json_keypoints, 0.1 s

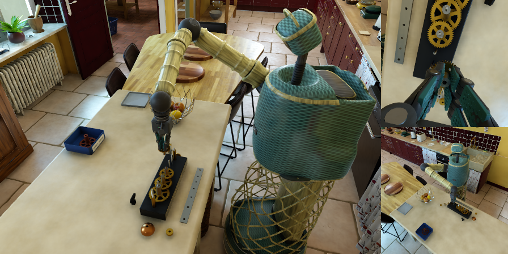R 654 91 189, 1 0 -100, 94 -34 1, 12. Base. Camera 615 1070 1037, -7 -79 -61, -100 9 0
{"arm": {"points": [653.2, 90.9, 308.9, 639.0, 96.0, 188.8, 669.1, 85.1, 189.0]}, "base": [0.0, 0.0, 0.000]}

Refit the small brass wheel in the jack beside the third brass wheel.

{"arm": {"points": [637.2, 119.3, 313.6, 628.5, 122.9, 193.5, 647.3, 116.1, 193.6]}}
